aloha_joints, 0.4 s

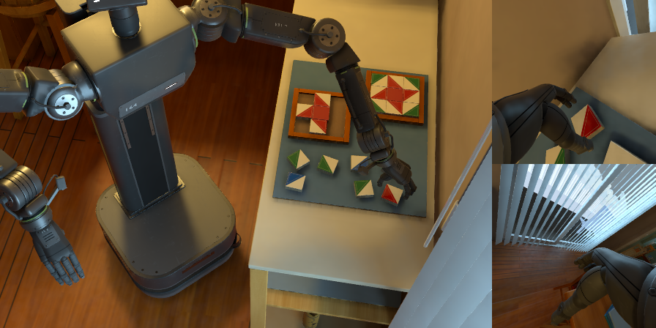R joints 16 128 -17 124 105 -39 29, 422 -380 386, 0 0 -100, 100 0 0, 81, tips 13 -10 103, 18 89 104, 3 90 105, -11 90 102, -24 88 86. L joints 70 57 -103 66 51 -34 69, 592 469 50, 0 -2 -100, -87 -49 0, 67, tips 13 0 104, 20 -79 105, 5 -79 106, -8 -34 55, -18 -33 50. Torso joints 743. Base. Camera 1101 -382 1677, -43 29 -85, 58 82 -1
[1.222, 0.987, -1.805, 1.150, 0.895, -0.600, 1.204, 0.83, 0.013, 0.000, 0.104, 0.020, -0.079, 0.105, 0.005, -0.079, 0.106, -0.008, -0.034, 0.055, -0.018, -0.033, 0.050, 0.284, 2.226, -0.297, 2.171, 1.825, -0.675, 0.502, 1.00, 0.013, -0.010, 0.103, 0.018, 0.089, 0.104, 0.003, 0.090, 0.105, -0.011, 0.090, 0.102, -0.024, 0.088, 0.086, 0.743, 0.000, 0.000, 0.000]

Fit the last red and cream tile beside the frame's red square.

[1.201, 0.965, -1.806, 1.113, 0.887, -0.579, 1.211, 0.82, 0.012, 0.000, 0.104, 0.020, -0.079, 0.105, 0.005, -0.079, 0.106, -0.008, -0.034, 0.055, -0.018, -0.033, 0.050, 0.282, 2.226, -0.295, 2.170, 1.825, -0.676, 0.502, 1.00, 0.013, -0.010, 0.103, 0.018, 0.089, 0.104, 0.003, 0.090, 0.105, -0.011, 0.090, 0.102, -0.024, 0.088, 0.086, 0.743, 0.000, 0.000, 0.000]
